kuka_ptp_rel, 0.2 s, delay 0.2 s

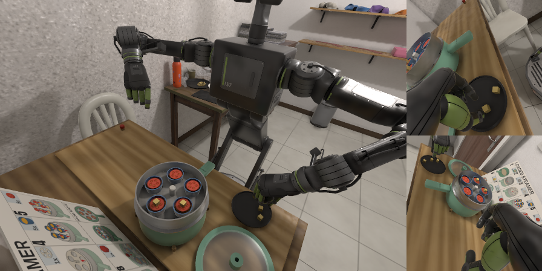R joints 90 66 -75 118 103 -67 -8, 413 -189 1067, 0 0 -100, 50 87 0, 27, tips 16 18 107, 16 76 108, 6 43 74, -10 40 66, -21 39 59. L joints 64 82 -82 117 110 -49 -56, 353 277 888, 2 0 -100, -24 97 -1, 9, tips 15 -29 125, 15 -64 125, 6 -44 74, -10 -40 66, -21 -39 59. Torso joints 426. Base. Camera 772 302 1378, -67 -45 -59, -60 80 8

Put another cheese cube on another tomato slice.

R: PTP_REL {A1 0.01, A2 0.06, A3 0.02, A4 0.09, A5 0.01, A6 0.00, A7 0.03}
R: GRIP(27.4)
L: PTP_REL {A1 -1.61, A2 -0.90, A3 -0.83, A4 -0.98, A5 -1.19, A6 2.09, A7 0.14}
